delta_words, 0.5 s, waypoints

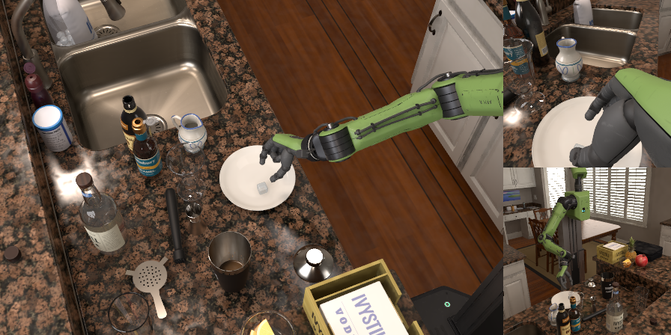R 25 1301 805, -47 84 -28, -45 5 89, 26, tips 15 18 124, 15 75 125, 6 43 74, -10 40 66. Camera 2318, -1 85 53, 100 1 0

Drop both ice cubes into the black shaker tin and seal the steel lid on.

R right 6 down 41 away 15 tipaway 0 open 1t500501500i500500500m500500500r500500500
